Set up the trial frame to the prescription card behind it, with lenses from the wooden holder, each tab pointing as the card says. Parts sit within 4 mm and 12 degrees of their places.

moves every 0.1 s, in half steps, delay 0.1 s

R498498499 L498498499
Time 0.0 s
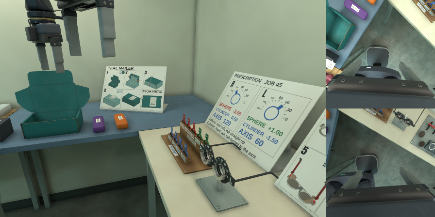C518 R466503344500600500575500434110e411451288 L414516399500600500575500434110e336451396

B504498500
B515494500
R501500502 L501500502 B530488500
B542483500
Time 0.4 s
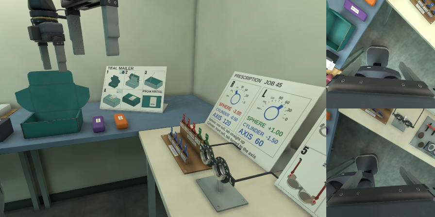C518 R471502346500600500575500434110e417451291 L419515401500600500575500434110e342451399

B549480500
B550479499
B547481499
B537485500
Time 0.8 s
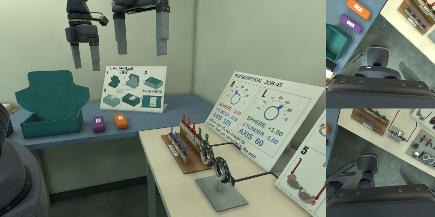C518 R491503356500600500575500434110e433451299 L439516411500600500575500434110e358451407

B525490500
hold
hold
hold
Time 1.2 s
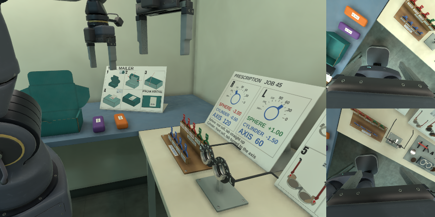C518 R498502360500600500575500434110e443451304 L447515415500600500575500434110e369451412

hold
hold
hold
hold
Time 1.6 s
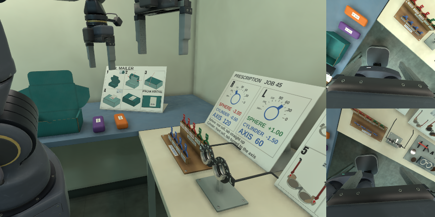C518 R499503360500600500575500434110e444451304 L447516415500600500575500434110e369451413

hold
R505510509500496500460
R515524523500492500460 L498500501
R527540536500484500460
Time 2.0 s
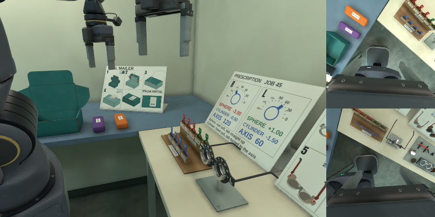C518 R500505362500600500577500436110e446451306 L447516415500600500575500434110e369451413

R535554548500476500500
R542564556500470500500
R544566558501466498460
R544566558501464498460
